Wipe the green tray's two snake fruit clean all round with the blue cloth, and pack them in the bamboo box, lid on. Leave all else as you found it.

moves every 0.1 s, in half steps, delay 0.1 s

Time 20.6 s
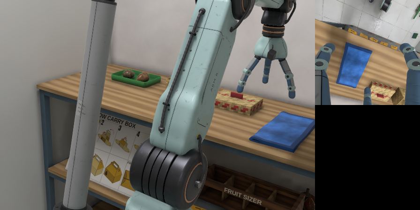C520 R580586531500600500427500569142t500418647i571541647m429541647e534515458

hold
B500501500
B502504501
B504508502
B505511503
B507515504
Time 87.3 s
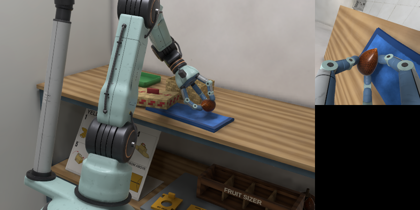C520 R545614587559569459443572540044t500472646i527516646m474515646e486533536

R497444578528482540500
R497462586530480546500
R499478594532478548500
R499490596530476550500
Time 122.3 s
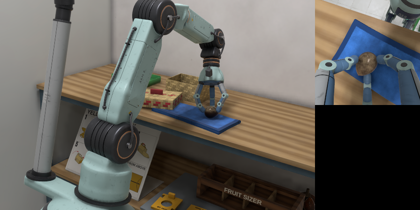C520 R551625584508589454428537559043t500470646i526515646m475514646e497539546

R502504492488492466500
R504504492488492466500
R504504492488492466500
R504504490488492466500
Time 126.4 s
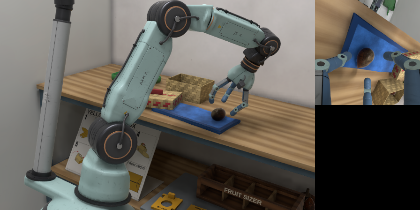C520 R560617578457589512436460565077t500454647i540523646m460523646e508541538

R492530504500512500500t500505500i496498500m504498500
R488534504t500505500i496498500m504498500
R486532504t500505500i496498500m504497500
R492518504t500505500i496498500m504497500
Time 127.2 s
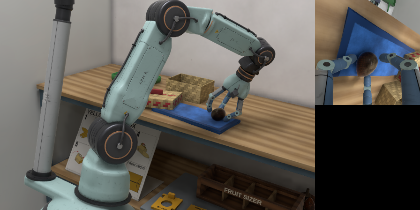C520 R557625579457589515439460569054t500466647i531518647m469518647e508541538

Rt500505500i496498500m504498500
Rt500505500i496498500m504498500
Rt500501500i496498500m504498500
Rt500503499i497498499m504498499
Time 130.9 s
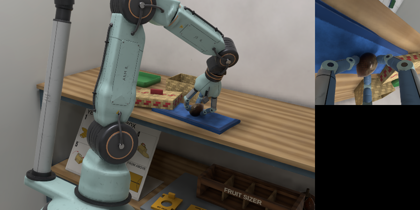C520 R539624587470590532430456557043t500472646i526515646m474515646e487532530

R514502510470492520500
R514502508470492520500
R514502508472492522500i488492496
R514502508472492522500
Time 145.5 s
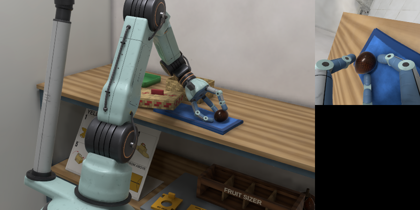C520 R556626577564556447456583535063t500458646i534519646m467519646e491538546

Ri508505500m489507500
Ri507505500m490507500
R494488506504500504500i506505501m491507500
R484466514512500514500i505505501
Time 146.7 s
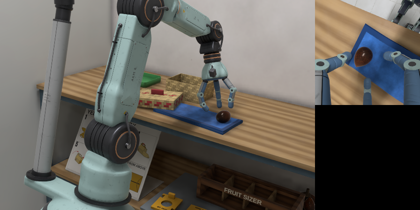C520 R557618578509597478424521562077t500454646i540523647m460523646e491534535

R520496492534504552500
R520496492534504552500
R518498492528502546500
R514500494522502538500
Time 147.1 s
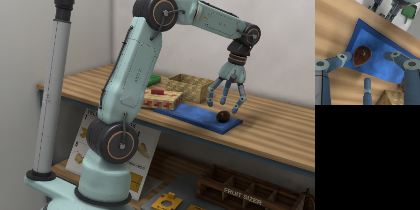C520 R560617577470595502427476564077t500454646i540523647m460523646e505539538

R506500496514502524500
R502500498506502510500
hold
hold
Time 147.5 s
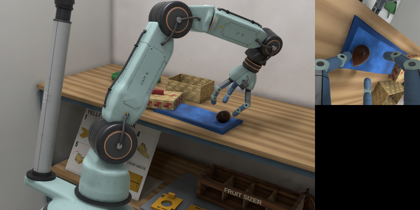C520 R561617576456589511432460562077t500454646i540523647m460523646e510542538

R506516490t500505500i496497500m504498500
R512532482500502500500
R504538488t500505500i496498500m504498500
R492532498t500505500i495498500m504498500
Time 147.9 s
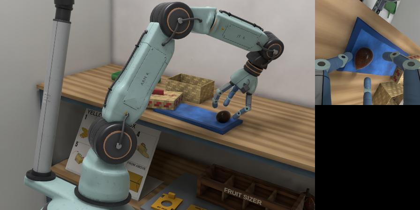C520 R563621574456589511433459562069t500458646i537521647m463522646e511542538

R490518502t500505500i495498500m504498500
Rt500505500i495497500m504498500
Rt500505500i495497500m504498500
Rt500505500i495497500m504498500
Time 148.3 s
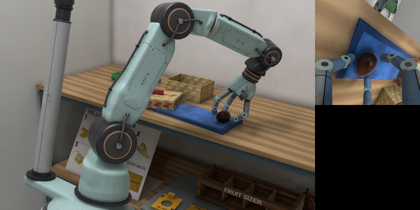C520 R561625574456589511433459562059t500463646i532519647m467519646e511542538

Rt500505500i495497500m504498500
Rt500505500i495497500m504498500
Rt500505500i495497500m504498500
Rt500502500i495497500m504498500
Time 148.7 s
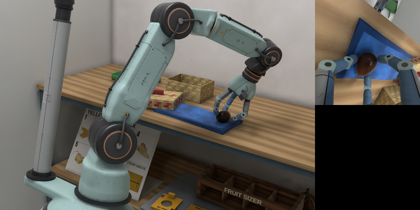C520 R561625574456589511433460562048t500469647i527516647m471517646e511542538

Rt500499500i500500499m503498500
Rm503497500
Rt500503500i496497499m501499500
Rt500507498i490494497m506496498
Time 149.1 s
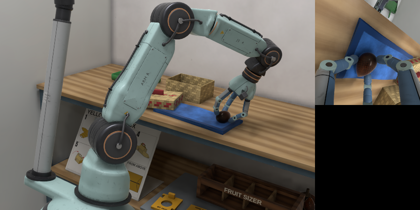C520 R561624574456589511433460562046t500468647i526516646m474515646e511542538

Rt500512496i485491495m511493495
R498498502t500512496i485491494m514492494
R482484508504502498500
R464470516510502492500i487491494m513493495
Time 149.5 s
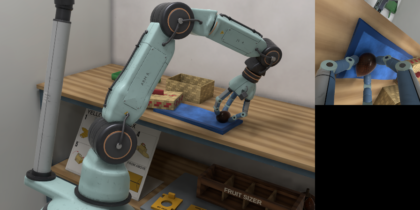C520 R560624575456589511433459562041t500471646i523514646m475514646e509541538

R442478522526506482500
R430494528540508474500
R424500529546510470500
R422504529546510468500
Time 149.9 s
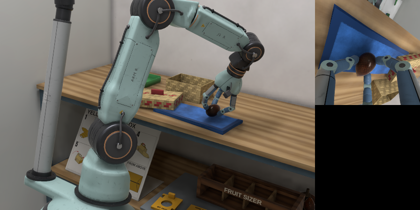C520 R548621581471590534429456556040t500471646i523514646m476514646e486532530

R422506527546510470500
R428504527546510472500
R442504522538508478500
R458504516528506484500
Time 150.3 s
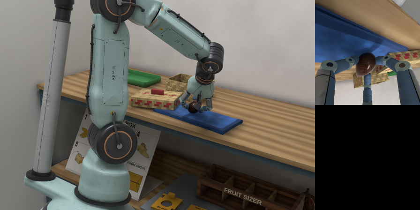C520 R532621588493576564424455546040t500471646i523514646m476514645e464530520

R478502508514504492500
R492500502i488491494m511493496
hold
hold
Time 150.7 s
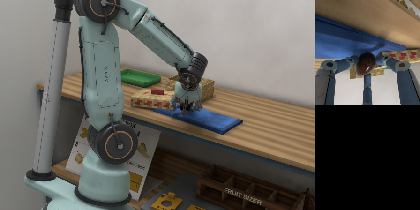C520 R528622589499570571422455544040t500471646i523514646m476514646e461530518

R506512496
R514522492
R522516486498498502500
R528504484494498504500
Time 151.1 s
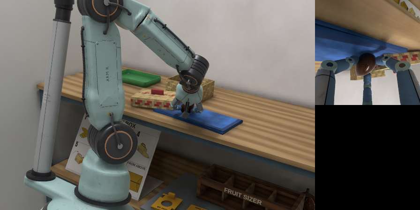C520 R530625588498571571422454543040t500471646i522514646m476514646e465530521

R528500490486496508500
R524498498478494512500
R520498502472494516500i489490495
R516500506470492518500
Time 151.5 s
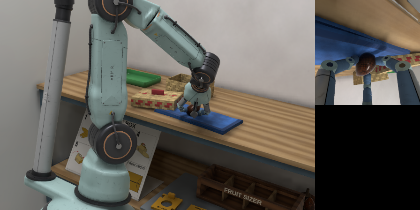C520 R535624586490578561424454547040t500471646i522514646m475514646e472530524

R516500508470492520500
R516500508468492520500
R516500508468492520500
R514500510470492520500
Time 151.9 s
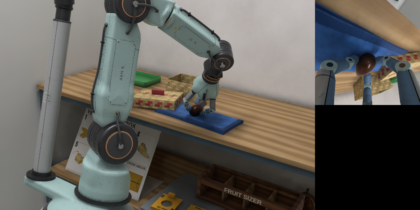C520 R538625587475588540428456553040t500471646i522514646m475514646e485532529

R514502510470492520500
R514502508470492520500
R514502508470492520500
R514502508470492520500
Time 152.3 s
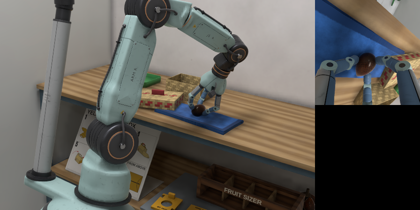C520 R541625588460590516431458559040t500471646i522514646m476514646e498537538

R514502508472492520500
R514504508472490522500
R514504508470490522500
R514502508470492520500
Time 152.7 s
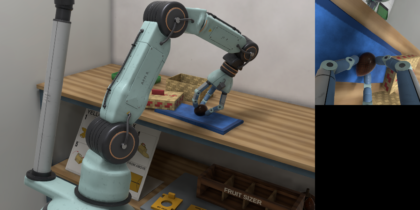C520 R544625589446584493433462564040t500471646i523514646m476514646e512546547

R516500500474492506500
R518500492478492490500
R516500490484492480500
R514498488486492474500
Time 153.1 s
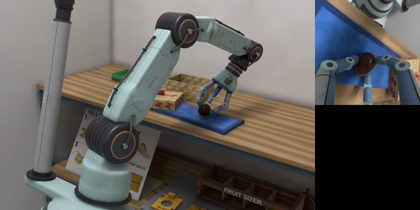C520 R547624588447581474429475566040t500471646i523513646m476514646e515550552

R510500488488492468500t499512496i488490495m509492496
R506500490492492464500
R504498490492492464500
R504500490492492464500
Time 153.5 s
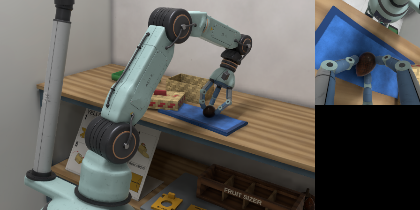C520 R550624585470589465422499563040t500471646i523513646m476514646e507545550

R504500490492492464500
R504500490492492464500
R504500490490492464500
R504502490490492464500
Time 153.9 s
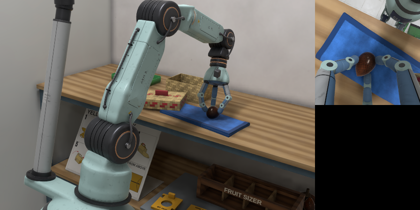C520 R552624583497591458422524557040t500471646i523513646m476514646e499540546

R504502490492490464500
R502502490492492466500
R504504490490492466500
R506506490490492464500
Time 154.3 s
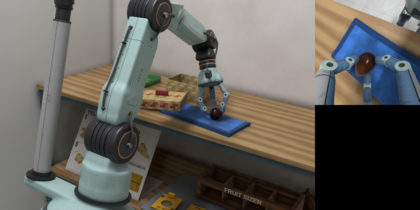C520 R554625581524585453428548550040t500471646i523513646m476514646e494537543

R504504490490492464500
R504504488490492466500
R506506488490492466500
R506506490490494466500
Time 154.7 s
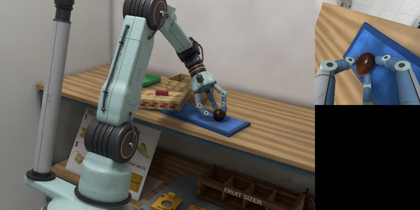C520 R556625578549572450441569542040t500471646i523513646m476513646e491537543

R504506492492494470500
R504506492492494476500
R502504494496498486500
hold
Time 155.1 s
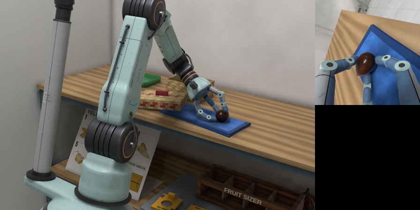C520 R557626576564557449455582535040t500471646i523513646m476513646e491537545

hold
Ri486492494m512494495
hold
Rt500510497i489493495m510495496
Rt500499499i500499499m500500499
Rt500488500i513507500m488507501
Rt500484500i517509500m485509501
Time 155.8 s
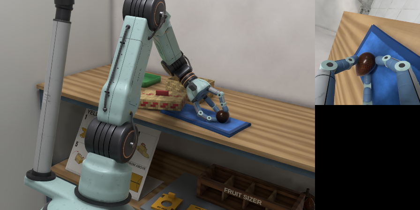C520 R557626576565556449456583535042t500469646i523514646m475514645e491537545

Rt500484500i517509500m485509501
Rt500492500i511506500m489506500
Rt500498500i508505500m491505500
Rm492505500
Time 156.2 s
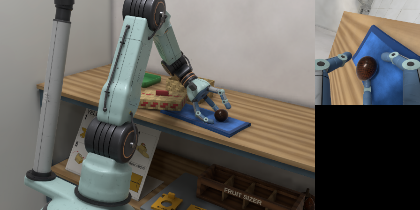C520 R557626576565556448456583535072t500453646i537521646m463521646e491537545

R494488506502500504500i506505500m493505500
R484466514510500514500i505504501m494505501
R486458514520502528500m496504501
R500470504526504542500i498499500m502500500
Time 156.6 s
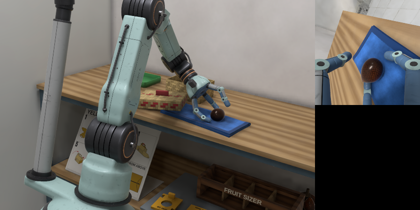C520 R555621578560564451450577540082t500454646i543525646m456525647e489535539

R514484496530504550500m504498500
R520490492532504552500i496498500m504497500
R520490492532504554500
R520492492532504552500
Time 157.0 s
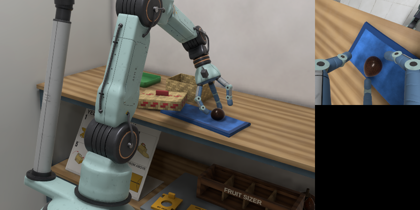C520 R557619578529590467429543555078t500454646i541524646m459524647e488533534

R520494492532504552500
R520496490532504554500
R520496492532504554500
R520496492530504552500
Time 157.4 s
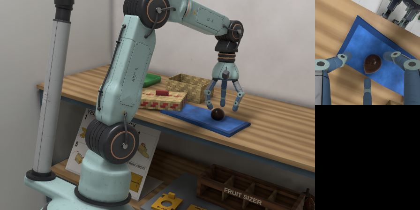C520 R560618576488599490422497563077t500454646i540523647m459523647e498537537

R516498492528502546500
R514500494522502536500
R508498496514502524500
hold
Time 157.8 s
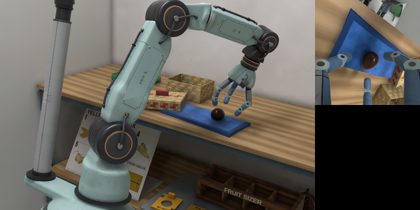C520 R563617575458591508430462560076t500454646i540523647m460523647e511542538

hold
hold
hold
R488518516t500505500i496497500m504498500
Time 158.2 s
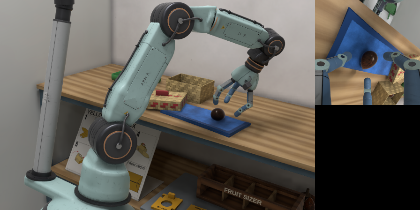C520 R562616575456589509431460560076t500454646i540523647m460523647e511542538

R476532530
R474536524t500505500i496497500m505498500
R480532508t500505500i496497500m505497500
R490520502t500505500i496498500m505497500
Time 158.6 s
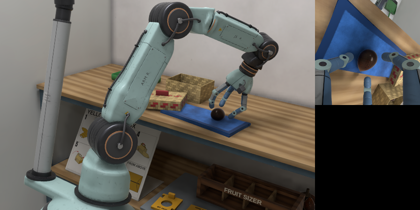C520 R558623580456589509431460560067t500459647i536521647m463521647e509542540

Rt500505500i495498500m505497500
Rt500505500i495498500m505497500
Rt500505500i495497500m505497500
Rt500505500i496497500m505497500
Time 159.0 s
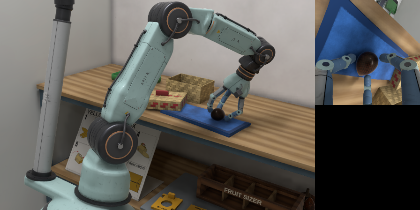C520 R557625580456589509431460560055t500465647i531518647m469518647e509542540

Rt500505500i496497500m505497500
Rt500505500i495497500m505497500
Rt500501500i499499500m501499500
Rt500504499i494497498m506496498
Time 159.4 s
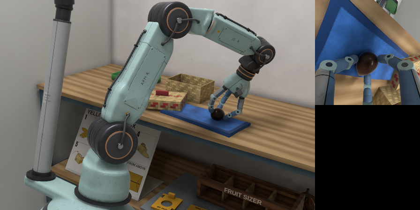C520 R557625580456589509431460560047t500469647i528516647m473516647e509542540

Rt500508497i489493495m512493495
Rt500512496i485491494m515491494
Rm514492494
Ri487493495
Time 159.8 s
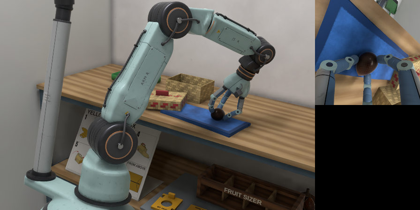C520 R557625580456589509431460560044t500470646i526515646m474514646e509542540

R496498500
R482482504504502498500m513493495
R466468508512506494500i488492495
R454476510526510484500
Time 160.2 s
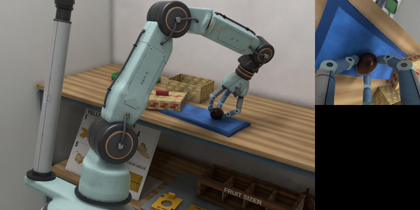C520 R555622581457590512431459560043t500471646i526515646m475514646e504539538

R448494510538512474500
R446502510544514470500
R446504510546516470500
R446504510546516470500
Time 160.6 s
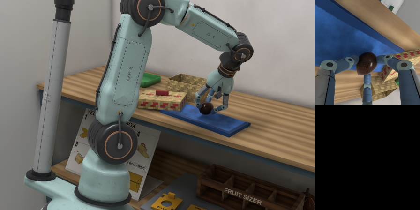C520 R544621584477588542429455554043t500471646i526515646m475514646e481531528

R448504508542516472500
R458506506534512478500
R470504504524508484500
R484502504514506490500
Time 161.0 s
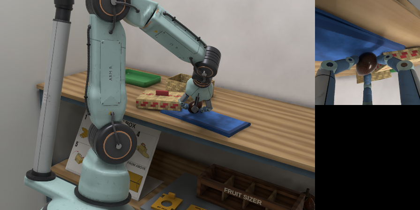C520 R534622586498574567425454548043t500470646i526515646m475514646e464530521

hold
R500500500
hold
R502502500
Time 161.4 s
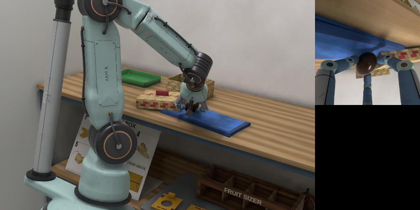C520 R533622587502571570425454548043t500470646i526515646m475514646e462530520

R506512496
R512520492498498502500
R522514488
R528504484494498504500
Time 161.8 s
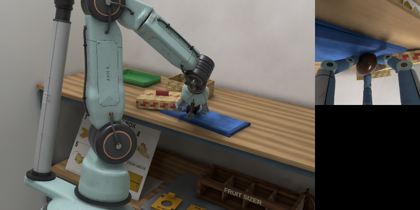C520 R535624585500572570425454548043t500471646i526515646m475514646e467530523

R528502488486498510500i489491496m512492495
R524500496480496514500
R522500502474494516500
R518500504470492520500t500511496i486492495m514492495
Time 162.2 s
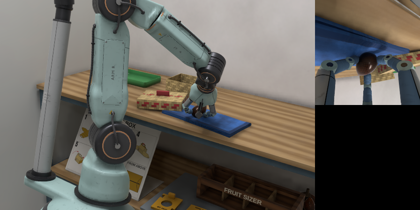C520 R540625583493579561427454551043t500471646i526515646m475514646e475530526

R516500506470492522500
R516500508470492520500
R516500508470492520500
R516502508472492522500
